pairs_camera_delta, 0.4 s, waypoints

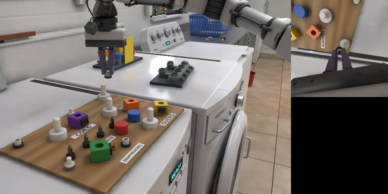R -113 -81 778, 0 93 36, -100 -3 7, 13. Base. Camera 317, 0 -93 -36

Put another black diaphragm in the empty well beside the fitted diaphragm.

position x=+98 y=-47 z=+106 rotation rx=+0.0 ry=+0.1 rz=-0.2 grip=-4 | base forward=+0 left=+0 turn_left=+0.0
